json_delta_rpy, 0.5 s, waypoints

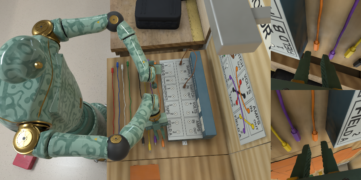R 565 -204 51, 20 -62 -76, 98 13 15, 20. L 567 199 53, 21 62 -75, -98 14 -16, 20. Base. Camera 513 -391 1109, -5 39 -92, 100 -6 -8

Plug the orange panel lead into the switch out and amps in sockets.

{"right": {"position": {"x": 4.7, "y": -24.4, "z": -30.4}, "rotation": {"roll": 0.1, "pitch": -0.1, "yaw": 0.0}}, "left": {"position": {"x": 6.8, "y": 24.0, "z": -31.5}, "rotation": {"roll": -0.1, "pitch": -0.1, "yaw": 0.0}}}
